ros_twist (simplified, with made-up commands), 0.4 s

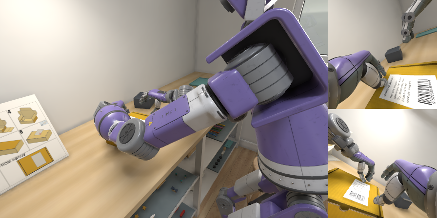R 503 -57 142, 60 1 -80, 80 -10 59, 61, tips 15 9 125, 21 85 126, 4 85 125, -13 82 122. L 624 -23 85, 9 -48 -88, -54 71 -44, 8, tips 14 -35 124, 21 -58 125, 4 -58 125, -13 -59 121. Base. Camera 55 566 516, 44 -77 -45, -88 -48 -4

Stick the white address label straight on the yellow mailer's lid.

right_twist: {linear: {x: 0.117, y: -0.056, z: -0.059}, angular: {x: 0.51, y: 1.02, z: 0.31}}
right_gripper: {position: 0.096}
right_thumb: {thumb_x: 0.002, thumb_y: -0.034, thumb_z: -0.003}
right_index: {index_x: 0.000, index_y: 0.035, index_z: -0.003}
right_middle: {middle_x: 0.000, middle_y: 0.036, middle_z: 0.000}
right_ring: {ring_x: 0.000, ring_y: 0.044, ring_z: -0.002}
left_twist: {linear: {x: 0.000, y: 0.000, z: 0.000}, angular: {x: 0.00, y: 0.00, z: 0.00}}
left_gripper: {position: 0.015}
left_thumb: {thumb_x: 0.003, thumb_y: -0.001, thumb_z: 0.000}
left_index: {index_x: 0.000, index_y: 0.000, index_z: 0.000}
left_middle: {middle_x: 0.000, middle_y: 0.000, middle_z: 0.000}
left_ring: {ring_x: 0.000, ring_y: 0.000, ring_z: 0.000}
cmd_vel: {linear: {x: 0.000, y: 0.000}, angular: {z: 0.000}}
